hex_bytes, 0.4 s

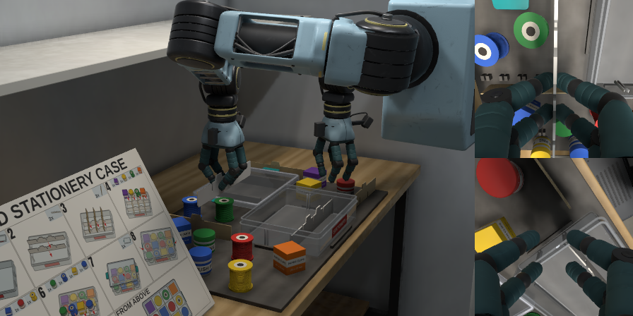R 216 478 1411, -1 100 1, 38 1 -92, 25, tips 19 -21 131, 19 20 131, -19 20 131, -19 -20 131. L -34 458 1304, -1 100 0, 88 1 -47, 0, tips 19 7 130, 19 -6 130, -19 -6 131, -19 7 130. Base. Camera 580, 0 30 95, 100 1 0

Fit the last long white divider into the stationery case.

8FD70380B7F67FDB8CB998007DE8018008268018008298018007D7801A36BD186A800800800FFF800800800800800800800800800800800800800800800
